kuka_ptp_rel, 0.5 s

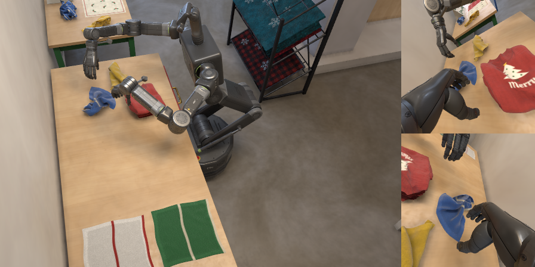R joints 92 29 -61 65 94 -79 -35, 635 -128 910, 0 0 -100, 36 93 0, 66, tips 15 6 125, 21 86 126, 4 88 126, -13 88 122, -27 86 110. L joints 94 48 -65 99 100 -76 -18, 516 148 936, 0 0 -100, -36 93 0, 66, tips 15 -5 125, 21 -86 126, 4 -87 125, -12 -86 121, -27 -86 109. Torso joints 174. Base. Camera 620 1544 2383, -23 -58 -78, -95 31 6

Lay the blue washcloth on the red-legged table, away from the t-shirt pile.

R: PTP_REL {A1 0.53, A2 -6.05, A3 0.76, A4 -12.92, A5 2.66, A6 -3.86, A7 -15.38}
R: GRIP(48.3)
R: SET_thumb({thumb_x 0.0, thumb_y 7.7, thumb_z 0.0})
R: SET_index({index_x -0.1, index_y -7.9, index_z 0.1})
R: SET_middle({middle_x 0.1, middle_y -6.6, middle_z 0.0})
R: SET_ring({ring_x 0.0, ring_y -7.6, ring_z 0.0})
R: SET_little({little_x 0.1, little_y -5.7, little_z 0.4})
L: PTP_REL {A1 -0.41, A2 -10.88, A3 -0.76, A4 -10.65, A5 0.19, A6 -0.94, A7 -8.23}
L: GRIP(49.2)
L: SET_thumb({thumb_x 0.0, thumb_y -5.6, thumb_z 0.0})
L: SET_index({index_x -0.1, index_y 6.3, index_z 0.0})
L: SET_middle({middle_x -0.1, middle_y 6.4, middle_z 0.0})
L: SET_ring({ring_x 0.1, ring_y 7.8, ring_z 0.0})
L: SET_little({little_x 0.0, little_y 4.3, little_z 0.1})
